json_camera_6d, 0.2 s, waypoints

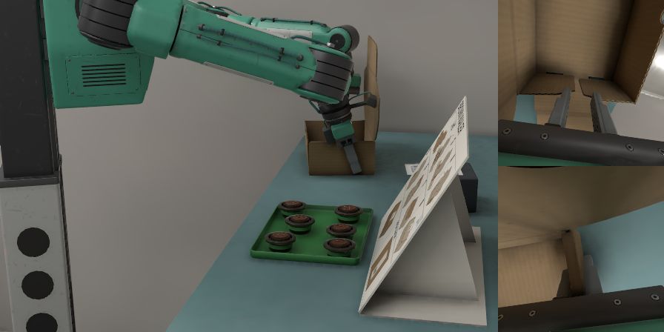R 254 2 1981, 35 90 26, -3 29 -96, 9. L 225 -124 2180, -7 95 29, -100 -9 5, 29. Base. Camera 1475, -2 -96 -29
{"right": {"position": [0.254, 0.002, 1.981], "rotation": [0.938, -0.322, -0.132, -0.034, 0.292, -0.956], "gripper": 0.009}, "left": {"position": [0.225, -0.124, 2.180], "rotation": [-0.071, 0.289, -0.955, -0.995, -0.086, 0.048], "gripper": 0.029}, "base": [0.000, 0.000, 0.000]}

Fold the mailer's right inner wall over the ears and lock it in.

{"right": {"position": [0.258, 0.013, 1.983], "rotation": [0.932, -0.334, -0.138, -0.034, 0.299, -0.954], "gripper": 0.004}, "left": {"position": [0.224, -0.121, 2.182], "rotation": [-0.067, 0.288, -0.955, -0.995, -0.092, 0.042], "gripper": 0.032}, "base": [0.000, 0.000, 0.000]}
